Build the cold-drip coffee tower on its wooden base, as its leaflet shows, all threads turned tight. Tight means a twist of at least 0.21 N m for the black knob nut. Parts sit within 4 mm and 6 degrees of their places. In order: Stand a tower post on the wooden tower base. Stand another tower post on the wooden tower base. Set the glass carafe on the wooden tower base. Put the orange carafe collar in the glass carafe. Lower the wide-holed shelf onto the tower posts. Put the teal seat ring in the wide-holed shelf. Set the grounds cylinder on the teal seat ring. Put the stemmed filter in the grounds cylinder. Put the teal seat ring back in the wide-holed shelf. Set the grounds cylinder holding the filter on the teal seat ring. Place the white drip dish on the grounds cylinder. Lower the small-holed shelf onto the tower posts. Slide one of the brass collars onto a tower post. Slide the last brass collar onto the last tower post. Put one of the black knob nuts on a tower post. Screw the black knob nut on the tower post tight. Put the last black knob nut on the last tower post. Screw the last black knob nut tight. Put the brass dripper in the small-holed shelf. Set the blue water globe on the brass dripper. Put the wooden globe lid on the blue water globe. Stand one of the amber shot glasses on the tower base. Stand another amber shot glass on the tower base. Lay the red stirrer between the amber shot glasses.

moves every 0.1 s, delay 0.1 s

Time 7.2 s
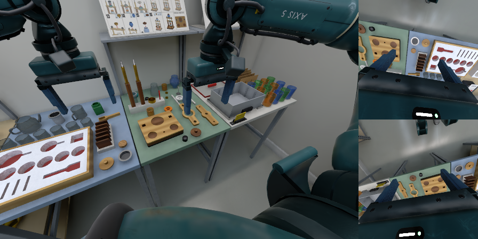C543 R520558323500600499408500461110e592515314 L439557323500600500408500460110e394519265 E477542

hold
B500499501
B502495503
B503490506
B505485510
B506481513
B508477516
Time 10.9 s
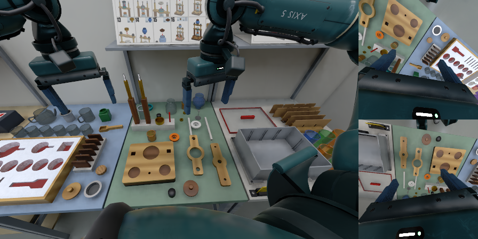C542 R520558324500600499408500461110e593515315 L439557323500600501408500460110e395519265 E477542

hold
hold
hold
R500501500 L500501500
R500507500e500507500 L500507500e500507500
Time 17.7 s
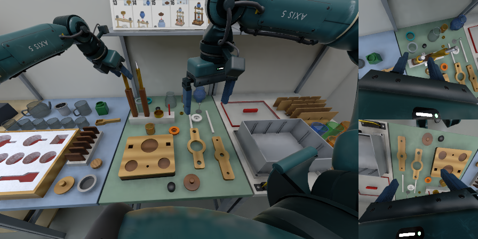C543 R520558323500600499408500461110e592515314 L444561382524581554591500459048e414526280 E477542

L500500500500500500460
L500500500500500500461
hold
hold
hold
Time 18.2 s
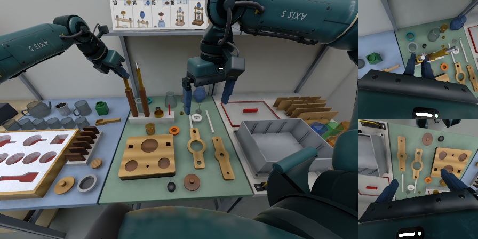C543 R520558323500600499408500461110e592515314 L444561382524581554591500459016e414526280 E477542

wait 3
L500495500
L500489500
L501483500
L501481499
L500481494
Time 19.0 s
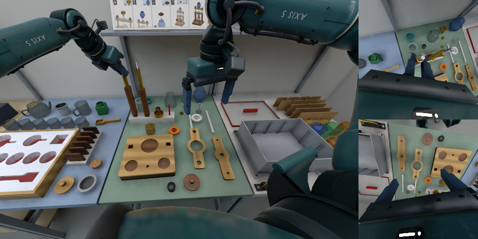C543 R520558323500600499408500461110e592515314 L444555382524581554591500459015e415523280 E477542

L500481486500499500500
L499481473
L500483461500499500500
L502486453500499499500
L504489451499499499500e468481467
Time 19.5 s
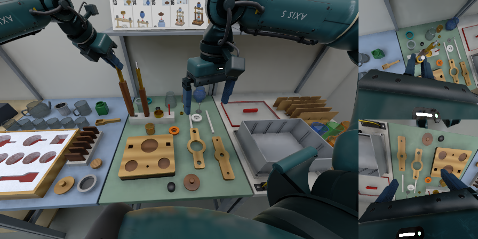C543 R520558323500600499408500461110e593515314 L444546366523580555592500461015e401515268 E477542

L507493450499499500500
L510497451
L511502452499499500500
L509507457
L507513467
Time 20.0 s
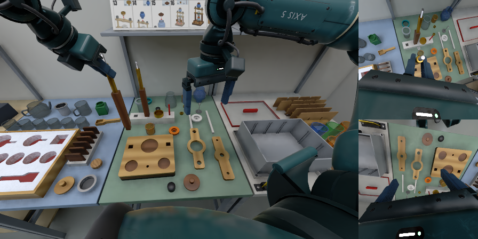C543 R520558323500600499408500461110e593515314 L449545341522581555593500462015e389509253 E477542

L505515479
L503514490
L501511497500499500500
L500506500
L500502500500500500500
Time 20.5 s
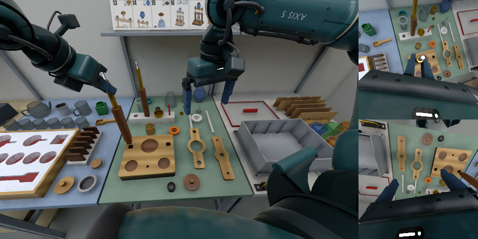C543 R520558323500600499408500461110e593515314 L450552335522581555593500463015e386510250 E477542

L500501500
hold
hold
hold
L500501499
L499503499
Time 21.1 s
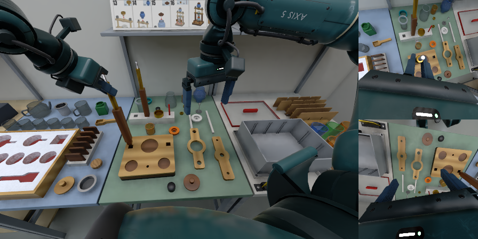C543 R520558323500600499408500461110e592515314 L450552335522581555593500463015e386510250 E477542

L499505499
L499505500
L499505500
L499505499
L499505499
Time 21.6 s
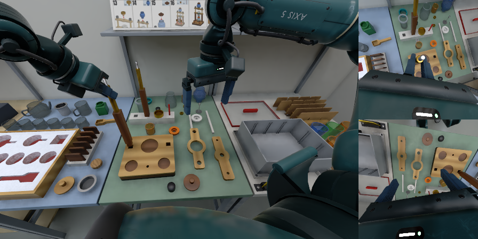C543 R520558323500600499408500461110e592515314 L449555335522581555593500463015e385512250 E477542

L499504499
L500503500
L500502500
L500503500
L500504500
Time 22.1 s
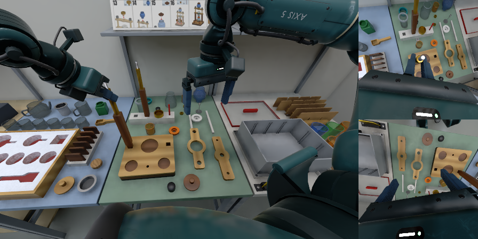C543 R520558323500600499408500461110e593515314 L449557335522581555593500463015e385513250 E477542

L500505500
L500505499
L500505499
L500505500e501498500
L500505500
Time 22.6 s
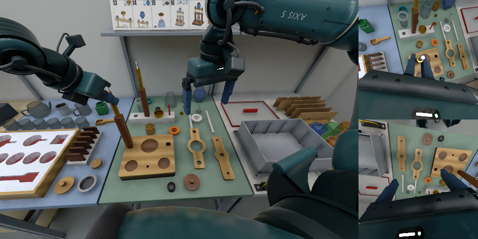C543 R520558323500600499408500461110e593515314 L449560335522581555593500463015e385513251 E477542

L501504500
L500505499
L500505499
L500505500
L500504500
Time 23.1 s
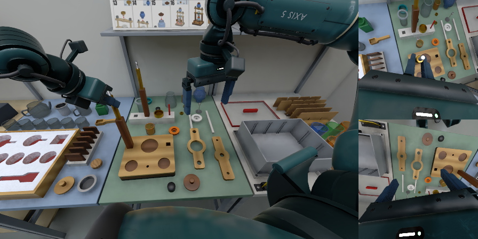C543 R520558323500600499408500461110e593515314 L449563335522581555593500463015e385514251 E477542

hold
hold
L500500500
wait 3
L500500500500500500525
hold
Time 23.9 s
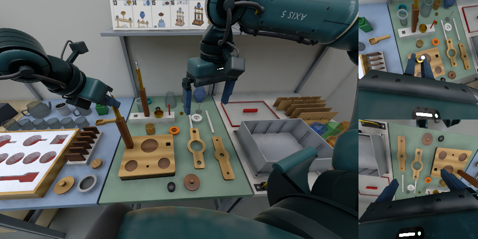C543 R520558323500600499408500461110e592515314 L449563335522581555593500463024e385514251 E477542

hold
hold
hold
hold
R501499501500501500500 L500498500
R503495503500503500500 L500494500
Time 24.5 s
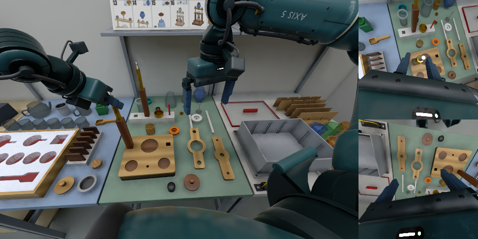C543 R520558323500600499408500461110e593515314 L449563335522581555593500463040e385514251 E477542

R508494508500506500500 L500487500
R516498517500510500500 L500478499
R523504526500514500500 L500471500
R527511532500516500500 L500468501
R526517534500517500500 L501470501
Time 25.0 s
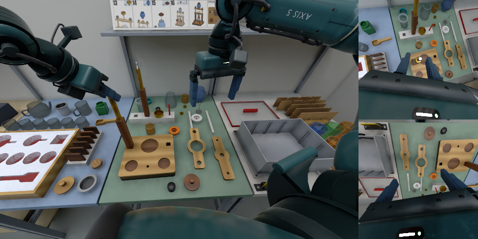C543 R529559334500600499402500481110e598519312 L449550335522581555593500463040e386510250 E477542

R524522534500517500500 L501472503
R525522534501517500500e509510495 L501477509500501500500
R530518535501517500500e509508494 L503483522500503500500
R534514535501518500500 L505488535500504500510
R536514534500517500500 L507495545500504500500
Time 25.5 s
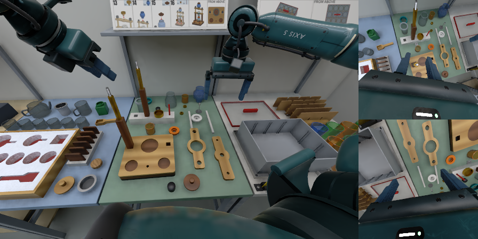C542 R542568351499600499400500510110e604525309 L450539341524581554592500460040e392507256 E477542

R534518529500516499500 L508500549500505500500
R526524522501514499500 L508506550500505500500
R516526514501511500500 L508512549500505500500
R507521507501507500500 L510517549501506500500
R502513502500504500500 L511519545501506500500
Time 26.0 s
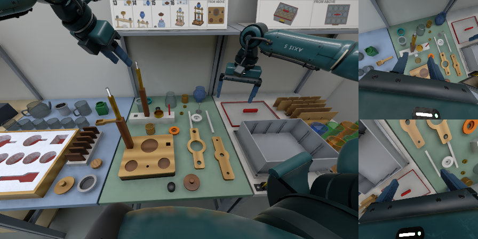C543 R556579362499600499406500535110e606530308 L454542367529581551588499452050e410515274 E477542

R500506500 L510522539501505501500
L508522529501504501500
L506518517501503500500
L502511507
L500505503
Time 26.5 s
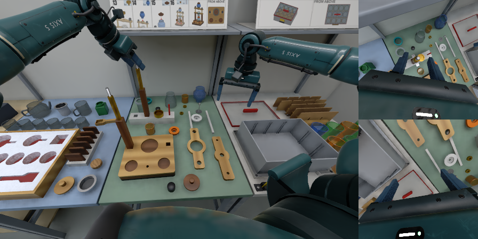C543 R556582363500600499407500537110e606531308 L459553382533581548583500444050e427523283 E477542

L499502501
hold
hold
L500500500
hold
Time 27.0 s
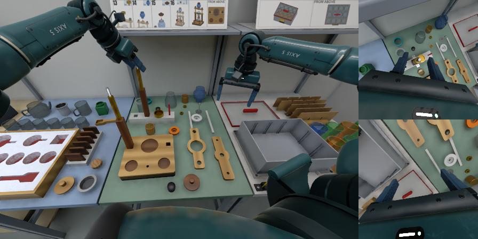C543 R556582363500600499407500537110e606531308 L459553383532581549583500445050e427524284 E477542

hold
L500504500
L500508500501500500500
L500514500
L500516500
L500514500
L500509500
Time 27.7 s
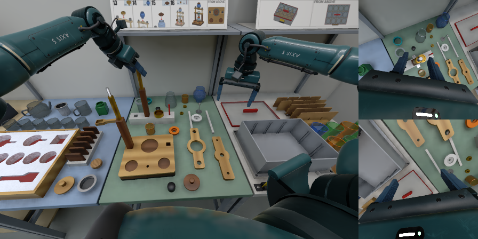C543 R556582363500600499407500537110e606531308 L459559383532581549583501445050e424527283 E477542

L500505499
hold
L500500500
L500500500500500500460
L500500500500500500460
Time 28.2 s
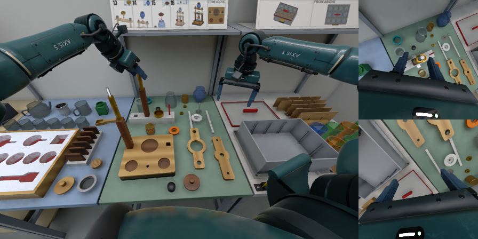C543 R556582363500600499407500537110e606531308 L459561382532581549583501445045e423527283 E477542

L500500500500500500460
L500500500500500500464
L500500500
hold
hold
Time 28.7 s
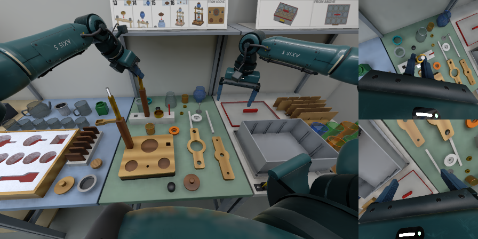C543 R556582363500600499407500537110e606531308 L459561382532581549583501445015e423527283 E477542

hold
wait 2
L500494500
L500488500
L500483500
L501480499
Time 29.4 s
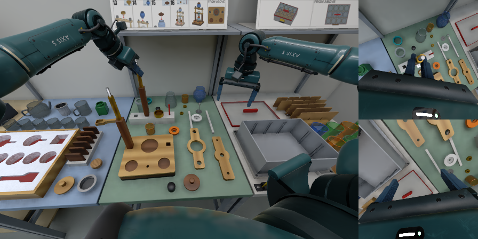C543 R556582363500600499407500537110e606531308 L459557382532581549583500445015e424525283 E477542

L505478493
L510479485
L517481473
L523483462500499500500e472476482
L527486457e476475481
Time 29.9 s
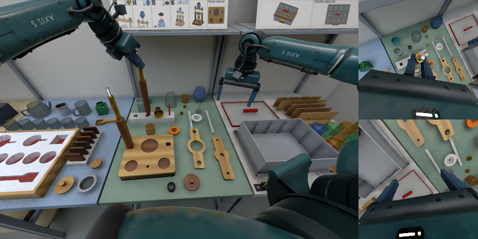C543 R556582363499600499407500537110e606531308 L467546369532580550584501446015e416517278 E477542

L530491455e483478483
L531495456499499500500
L531498457
L530502457
L527507460499499500500
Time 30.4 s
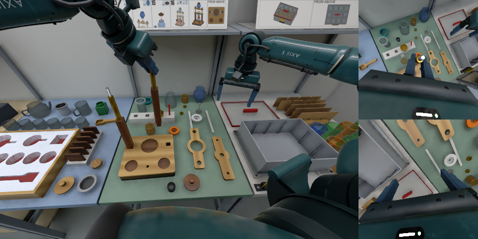C543 R556582363499600499407500537110e606531308 L482544348531581550585501447015e410506270 E477542

L520512469
L513515480
L507514490
L502511496
L500507499500500500500
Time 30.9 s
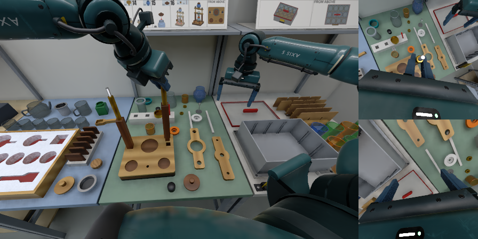C543 R556582363500600499407500537110e606531308 L489551338530581550585500447015e410504268 E477542

hold
hold
L500500500
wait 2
L500501500
L500503500
L501505500
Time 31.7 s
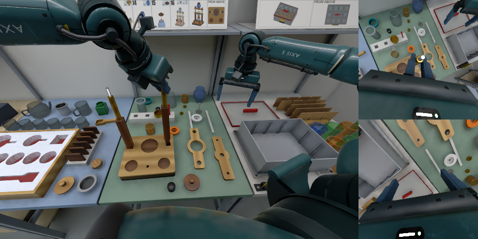C543 R556582363500600499407500537110e606531308 L489552338531581550585500447015e410505269 E477542

L500506500
L500505499
L500505499501501499500
L500505500
L500504500
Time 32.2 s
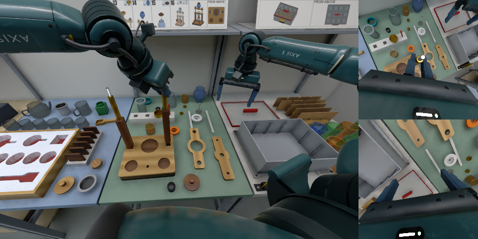C543 R556582363500600499407500537110e606531308 L489556338532580551585500447015e409506269 E477542

L500502500
L500502500
L500504500
L500505499
L500505499
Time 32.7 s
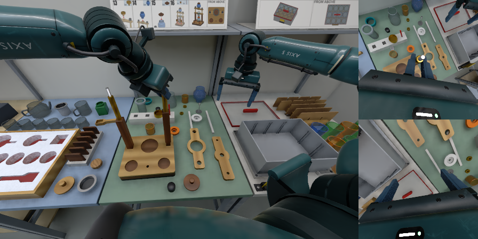C543 R556582363500600499407500537110e606531308 L489557338532580550585500447015e409507269 E477542

L500505500
L500505500e502498500
L500504500
L500504500
L500505500
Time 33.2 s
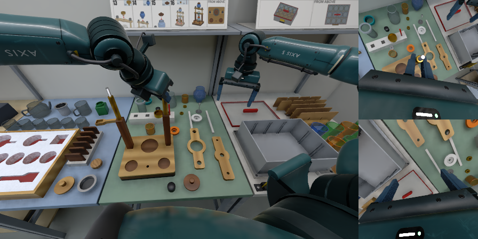C543 R556582363500600499407500537110e606531308 L489560338532580550585500447015e409507270 E477542

L500505500
L500505500
L500505499
hold
L500502500
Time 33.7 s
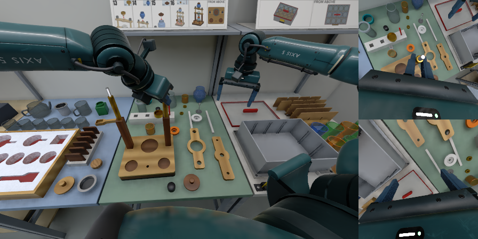C542 R556582363500600499407500537110e606531308 L489562338532580551585500447015e409508270 E477542

hold
L500500500500500500500
hold
hold
hold
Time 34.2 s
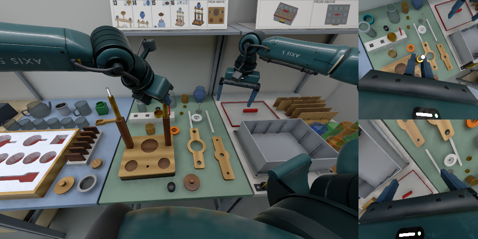C543 R556582363500600499407500537110e606531308 L489562338532580551585500447015e409507270 E477542

hold
hold
L500500500499500500525
hold
hold
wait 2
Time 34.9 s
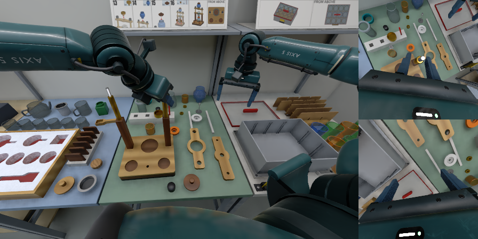C543 R556582363500600499407500537110e606531308 L489562338532580550585500447040e409508270 E477542

hold
R499500500500500500476
R495498500498503501500 L500495500
R489497501497508502500 L500487500
R481500501495512503500 L500478501
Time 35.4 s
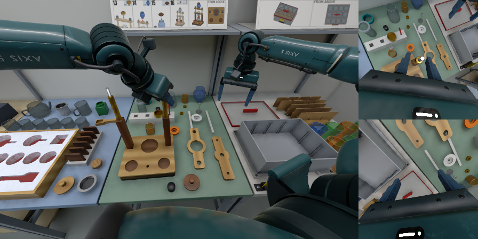C543 R554581363498600497409500542088e605530309 L489560338532580550585500447040e409507270 E477542

R475504502493515504500 L500471501
R471508503493517504500 L500467501
R471509503493517505500 L499467500
R470510502494517506500 L497468498500500501500
R470511503494518506500 L493467496499500501500
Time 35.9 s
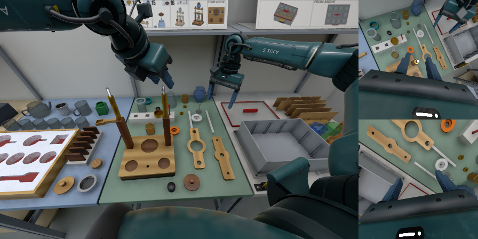C543 R537586364486598485428500570086e596530317 L488541338531581550585500447040e410502267 E477542

R470511504494518506500 L481470489498500502500
R470510506495517507500e487502509 L468475482497500502500
R469509507496517508500e487502509 L459481476496500502500
R469509510496517508500 L455487474496500502500
R470509513496517508500 L453495474496500503500
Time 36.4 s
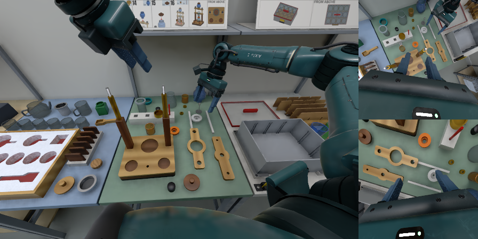C543 R522590368470594483452500588086e588531322 L471531328529584546585500447040e399499256 E477542

R471507516497517508500 L452502474495500503500e470506470
R472505520498517508500 L452508475494500503500e471509470
R473503523498517509500 L452513476494500503500e473512471
R476502526498517509500 L452518478494500503500
R478500530499517509500 L452521480495500504500
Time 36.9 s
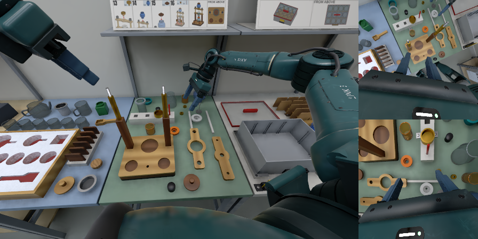C543 R506593381450586492485500599086e580535326 L443536314524590537585500447040e383505240 E477542

R480499532500517509500 L453523481494500504500
R481498532500517508500 L453524482494500504500
R480498534501518508500 L454525483494500504500
R480498534501518509500 L454527484494500504500
R480498535502517509500 L455528485493500504500e490514479
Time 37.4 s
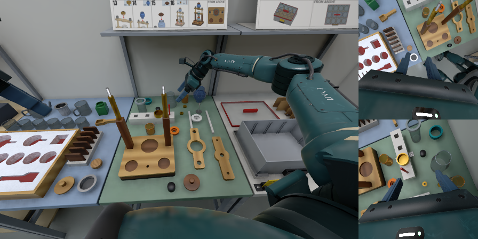C543 R496592399438577510517501598086e570540330 L418550305517595527585500447040e373516227 E477542

R480499536503517509500 L456529485493500504500
R480501535503517508500 L460528486494499504500
R481504534503517508500 L465528487494499504500
R486508525503513506500 L476522491495500503500
R492509515503509504500 L488516496497500502500
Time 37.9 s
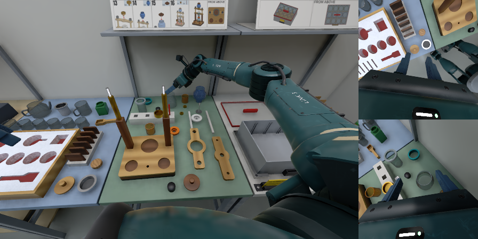C543 R487594415434568532544501590086e558545332 L400564298512598517585499447040e370523219 E477542

R498506507502505502500 L496508499
R499504502 L499502499500500501500
L500500500
hold
hold
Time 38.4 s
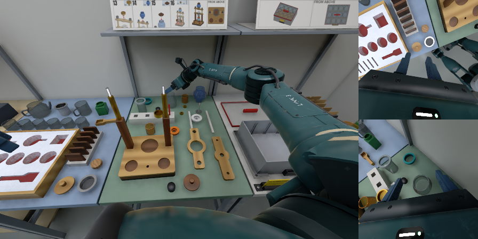C543 R486596416434567534546500589086e557547332 L399565298511598517585500447040e370524219 E477542

hold
R501507500
R502515500499500500500
R501525500
R500531500
R500533499
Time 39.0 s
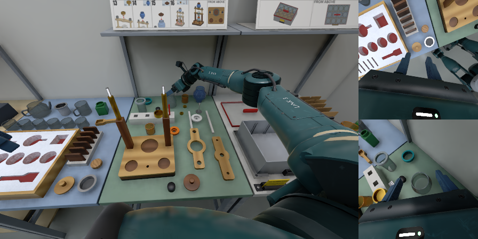C543 R487603416434567534546501589086e555552332 L399565298511598517585500447040e370524219 E477542

R500530500
R500522500
R500514500
R501506500
R500502500
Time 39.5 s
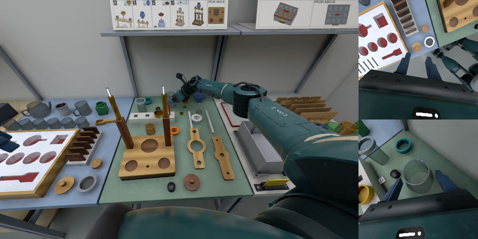C543 R487616416434567534546501589086e551559331 L399565298511598517585500447040e370524219 E477542

hold
R499500500500500500476
R500500500
hold
hold
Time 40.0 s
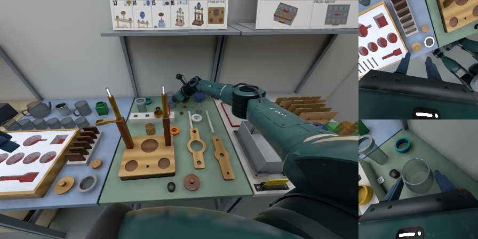C543 R487616416434567534546501589072e550559331 L399565298511598517585500447040e370524219 E477542

hold
hold
hold
R500500500500500500490
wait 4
R500494500
R499487499500499500500
R494475494500493500500
R488468488500488500500e501481504
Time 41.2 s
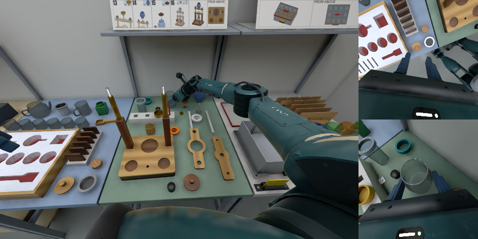C543 R486612416434567533545501589069e552556331 L399565298511598517585500447040e370524219 E477542

R481468480500484500500
R476472474500483500500
R472478471500482500500
R472483470500482500500
R472486470500482500500
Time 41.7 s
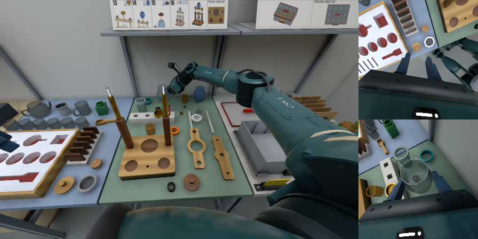C543 R473597402426567509513500599069e550549332 L399565298511598517585500447040e370524219 E477542

R473488470500482500500
R476490470499482500500
R478491470500482500500
R482492468500481500500
R487495467500482500500
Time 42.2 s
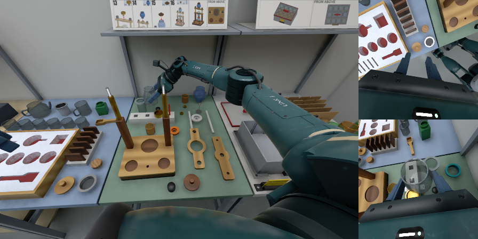C543 R461592387427567487482500598069e542547332 L399565298511598517585500447040e370524219 E477542

R495499467500482500500
R502503466499482500500
R507505467499482500500
R509505467500482500500
R509503467500482500500
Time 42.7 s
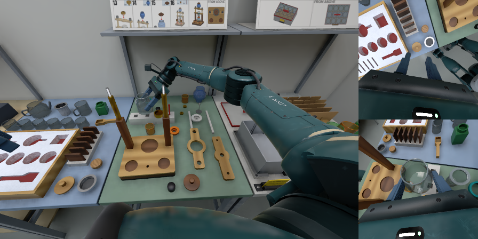C543 R461592367437567461447500585069e544548332 L399565298511598517585500447040e370524219 E477542

R508502468499482500500
R507501469499481500500e499498500
R506501470499481500500e496497500
R506500470500482500500
R506500471500482500500
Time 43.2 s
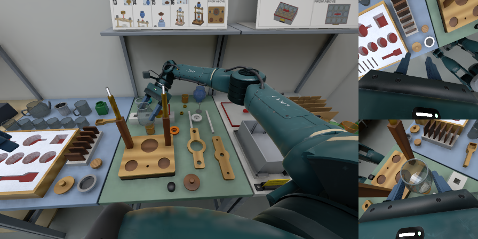C543 R465593352451567443424500565069e545547332 L399565298511598517585500447040e370524219 E477542

R506502472500482499500
R505503472500482499500
R506506474500482500500
R506508476499482500500
R505513480499482500500
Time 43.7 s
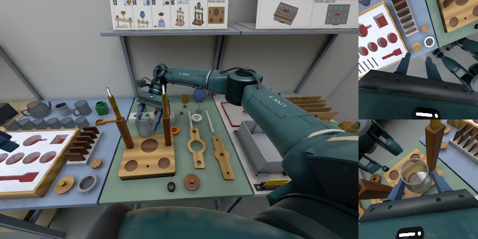C543 R468595338473567431407500536069e542549332 L399565298511598517585500447040e370524219 E477542

R504516486500484500500
R503515493500490500500
R501511498500496500500
R501507500
R500503500
